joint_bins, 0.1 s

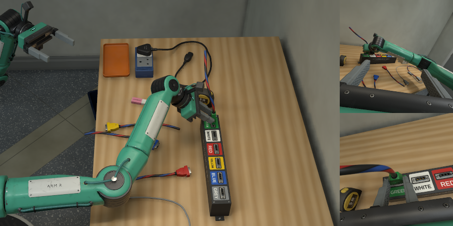R joints 85 33 -75 66 -142 80 -112, 866 -358 114, 60 -42 -68, -58 -81 -1, 27. L joints 54 19 -20 123 -106 66 11, 529 13 325, 33 -94 -7, -93 -34 16, 110. Torso joints 516. Camera 27 -1163 1429, 42 51 -75, 79 -62 2

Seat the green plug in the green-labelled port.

128 128 128 129 128 129 128 0 128 128 128 128 128 128 128 255 128
